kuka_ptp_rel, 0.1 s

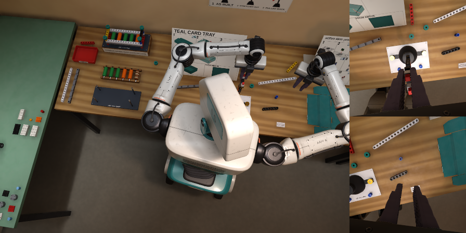R joints 100 62 -91 95 -85 97 -132, 469 -360 297, 0 0 -100, -25 -97 0, 23. L joints 98 -4 -81 73 95 -100 -93, 435 -84 333, 0 0 -100, 15 -99 0, 12. Torso joints 385. Base. Camera -209 29 1524, 28 12 -95, 28 -96 -4

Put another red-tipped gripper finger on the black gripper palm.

L: PTP_REL {A1 -0.12, A2 0.06, A3 -0.04, A4 0.09, A5 -0.09, A6 0.08, A7 -0.49}
L: GRIP(0.0)
